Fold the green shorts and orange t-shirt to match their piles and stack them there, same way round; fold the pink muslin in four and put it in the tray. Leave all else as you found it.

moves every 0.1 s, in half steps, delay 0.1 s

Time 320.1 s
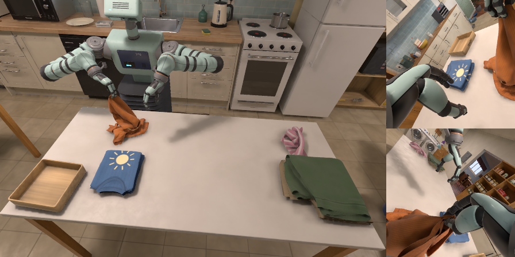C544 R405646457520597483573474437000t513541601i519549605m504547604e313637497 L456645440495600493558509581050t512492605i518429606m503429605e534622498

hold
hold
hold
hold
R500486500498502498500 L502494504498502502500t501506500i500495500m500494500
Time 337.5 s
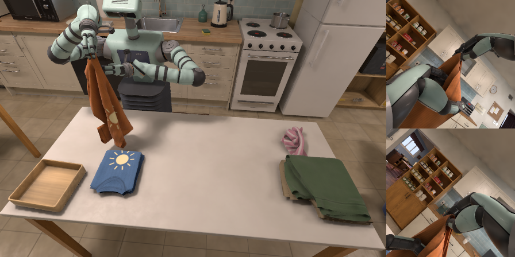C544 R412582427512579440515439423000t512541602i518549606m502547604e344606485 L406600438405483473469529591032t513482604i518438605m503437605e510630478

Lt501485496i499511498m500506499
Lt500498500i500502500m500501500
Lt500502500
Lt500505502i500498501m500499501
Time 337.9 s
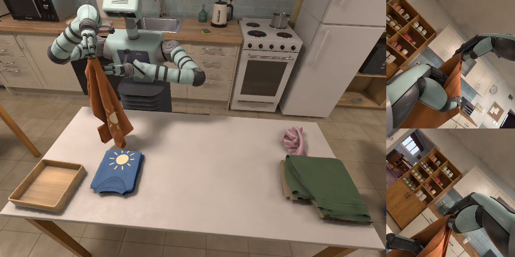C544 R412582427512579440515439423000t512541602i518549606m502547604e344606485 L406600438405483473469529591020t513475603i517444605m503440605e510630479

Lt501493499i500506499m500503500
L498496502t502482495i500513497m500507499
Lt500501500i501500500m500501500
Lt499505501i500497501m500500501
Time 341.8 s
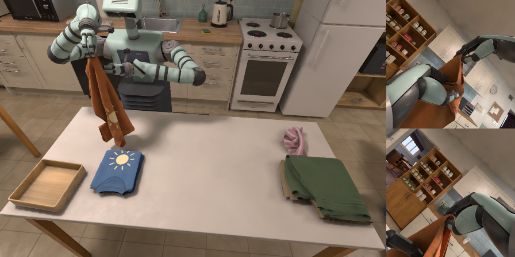C544 R411582427512579440515439423015t513529604i518556606m503557605e344605485 L407598437405483473469529591000t513464603i517454605m504455604e510629479

R498492502t500480500i500513499m500511500 L501492506
R498492502t500493499i500504499 L503492506t504471483
R498492504t500499500 L503492506
R496492504 L501492506
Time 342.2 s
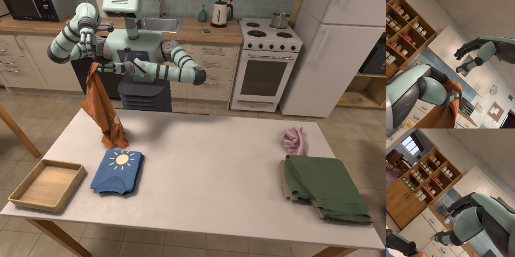C544 R411580427512579440515439423045t513510604i518568605m503568605e344605485 L407597438405483473469529591000t513464603i517454605m504455604e511628479

R496492502 L501492506m500508496
R498492502 L501492506
R498492502 L501492506
hold
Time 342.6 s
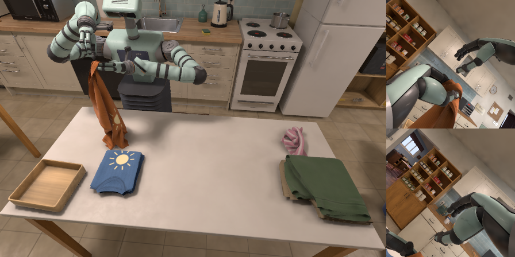C544 R411579427512579440515439423045t513510605i518568605m503568605e344604485 L407596438405483473469529591000t513464603i517454605m504455604e511628479

hold
hold
hold
hold
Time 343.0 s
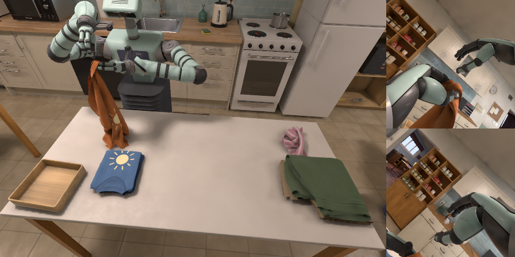C544 R411579427512579440515439423045t513510605i518568605m503568605e344604485 L408596439405483473469529591000t513464603i517454605m504455604e511628479

hold
hold
hold
hold
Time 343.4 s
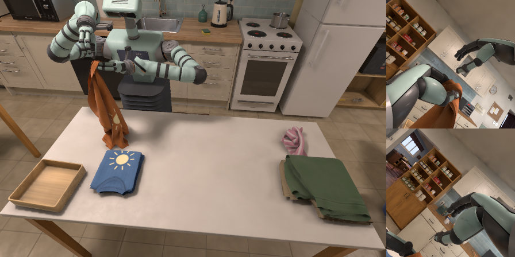C544 R411579427512579440515439423045t513510605i518568605m503568605e344604485 L408596439405483473469529591000t513464603i517454605m504455604e511628479

hold
hold
hold
hold
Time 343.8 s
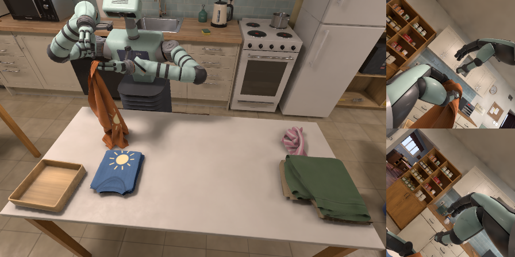C544 R411579427512579440515439423045t513510605i518568605m503568605e344604485 L408596439405483473469529591000t513464603i517454605m504455604e511628479

hold
hold
hold
hold
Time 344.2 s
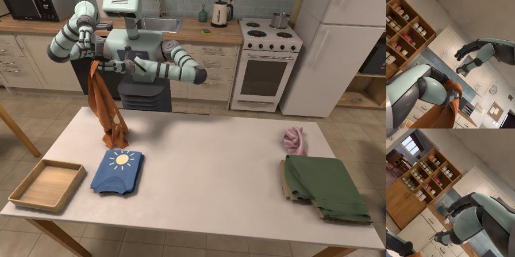C544 R411579427512579440515439423045t513510605i518568605m503568605e344604485 L408596439405483473469529591000t513464603i517454605m504455604e511628479

hold
hold
hold
hold
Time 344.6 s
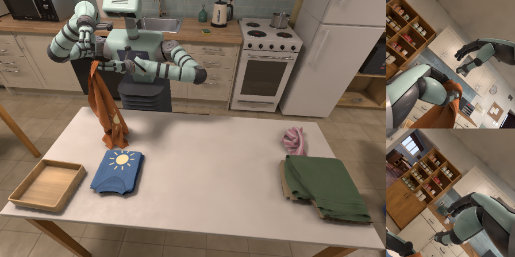C544 R411579427512579440515439423045t513510605i518568605m503568605e344604485 L408596439405483473469529591000t513464603i517454605m504455604e511628479

hold
hold
hold
hold
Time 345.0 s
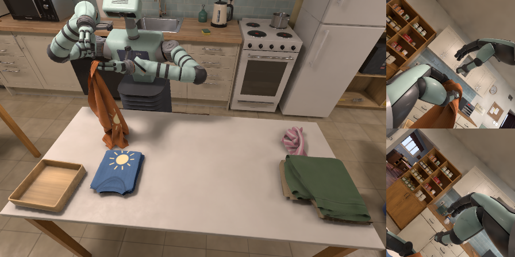C544 R411579427512579440515439423045t513510605i518568605m503568605e344604485 L408596439405483473469529591000t513464603i517454605m504455604e511628479

hold
hold
hold
hold
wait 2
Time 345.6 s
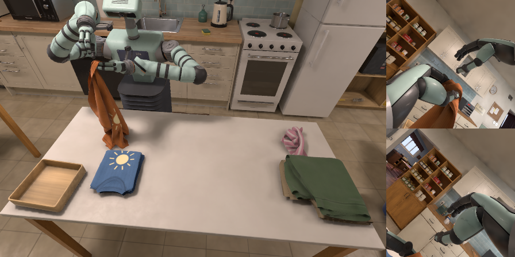C544 R411579427512579440515439423045t513510605i518568605m503568605e344604485 L408596439405483473469529591000t513464603i517454605m504455604e511628479

hold
hold
hold
hold
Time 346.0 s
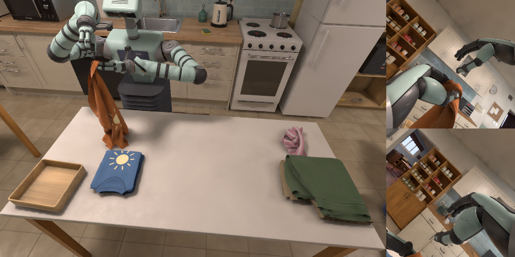C544 R411579427512579440515439423045t513510605i518568605m503568605e344604485 L408596439405483473469529591000t513464603i517454605m504455604e511628479

hold
hold
hold
hold
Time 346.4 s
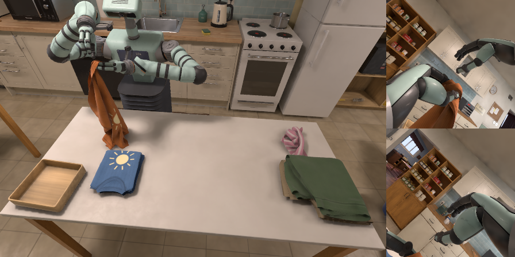C544 R411579427512579440515439423045t513510605i518568605m503568605e344604485 L408596439405483473469529591000t513464603i517454605m504455604e511628479

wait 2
R482498504502498498500t500498499i500503500m500503500
R464498503505496493500t500493499i500507500m500508500
R444500503509494489500t500493500m500507500
R428502505511492487500
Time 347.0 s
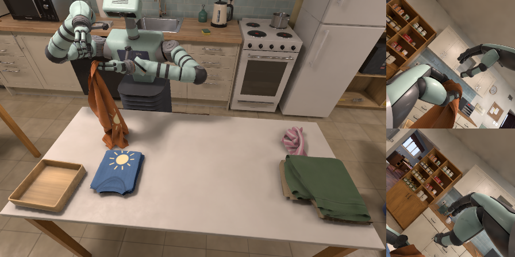C544 R404580427517581443515441421056t513505604i518574605m503574605e338606486 L408596439405483473469529591000t513464603i517454605m504455604e511628479

R420508506513490485500
R416512506515488485500
R418516506515488485500
R424518505515488485500
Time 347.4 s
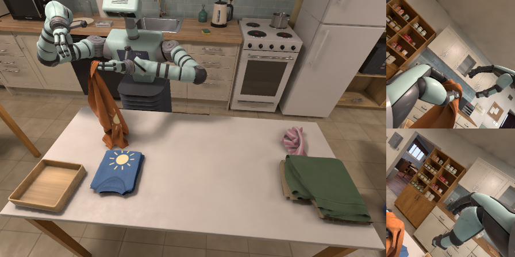C544 R387583428531583453515447416060t513503605i518575605m503575605e324613490 L407596439405483473469529591000t513464603i517454605m504455604e511628479

R432522505516488482500
R440524506516490482500
R448526505515490485500
R456528506515490485500
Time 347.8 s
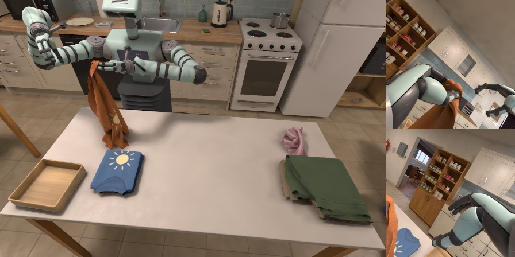C544 R373589429545583466516455412060t513503605i518575605m503575605e314620495 L407596439405483473469529591000t513464603i517454605m504455604e511628479

R465532507514492483500
R467538507514494481500
R469544507514494481500e483550514
R471552507514494483500
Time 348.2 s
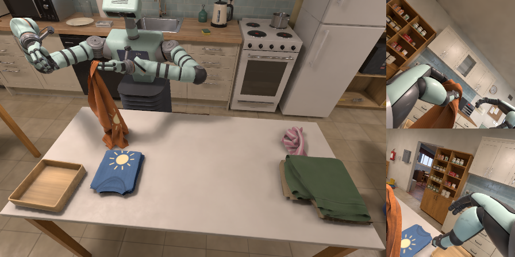C544 R366598430559578478515462409060t513503605i518575605m503575605e309630499 L407596439405483473469529591000t513464603i517454605m504455604e511628479

R473558509514494483500
R475562510514494481500
R477568510514494481500 L502496504
R479574510514494483500
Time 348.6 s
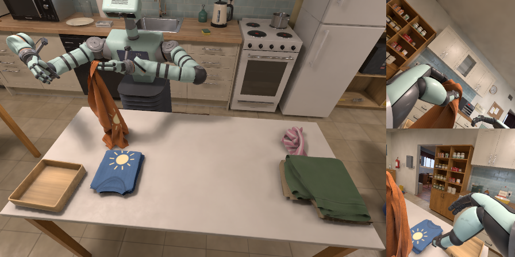C544 R360612432570570489515470406060t513503605i518575605m503575605e305642505 L407596439405483473469529591000t513464603i517454605m504455604e512628479

R485580511514496483500e500568526
R489584511514496481500e507570527
R491580511514494483500e507562527
R493572511513494485500e508554523
